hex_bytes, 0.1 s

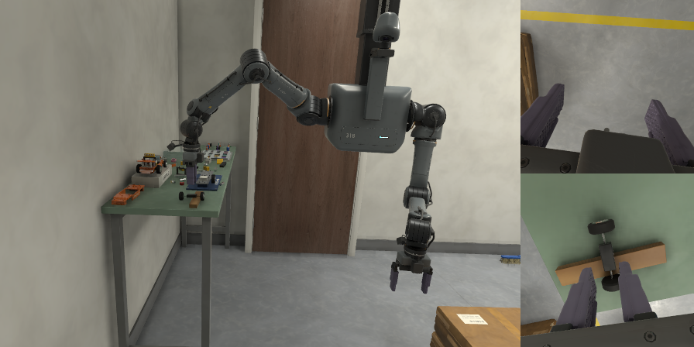R -260 387 1356, 0 100 0, 5 0 100, 28. L 534 642 1048, 0 100 0, -100 0 7, 94. Base. Camera 1325, 1 25 97, 100 -5 0

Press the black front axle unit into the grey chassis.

80180685C800800800B48800800800800800800000800800800
